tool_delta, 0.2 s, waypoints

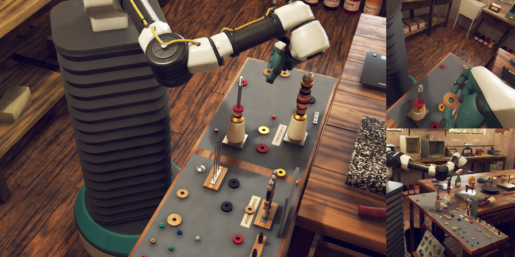R 209 754 1039, -32 94 6, 17 -1 99, 15, tips 18 25 107, 17 67 108, 7 44 67, -10 42 60, -21 40 54. Base. Camera 1895, 1 67 74, 100 -1 0

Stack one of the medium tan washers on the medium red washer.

R500500500500500500485t500502499i500496499m500500499r500500500l500500500 B502508456
